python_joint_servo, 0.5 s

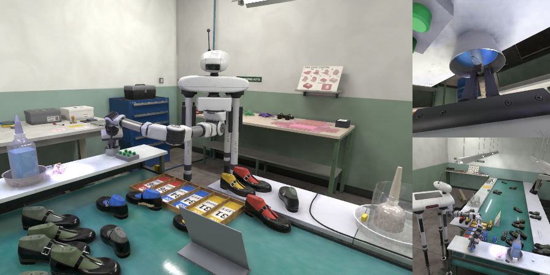R joints 34 92 82 85 65 70 -138, 256 -608 902, -56 -22 -80, 37 -93 0, 14. Torso joints 529. Base. Camera 1774 -180 1326, -97 8 -24, 8 100 2
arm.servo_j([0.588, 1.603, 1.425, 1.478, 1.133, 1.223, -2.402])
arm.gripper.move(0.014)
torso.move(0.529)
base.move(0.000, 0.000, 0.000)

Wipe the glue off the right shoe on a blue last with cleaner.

arm.servo_j([0.603, 1.683, 1.353, 1.388, 1.042, 1.382, -2.301])
arm.gripper.move(0.000)
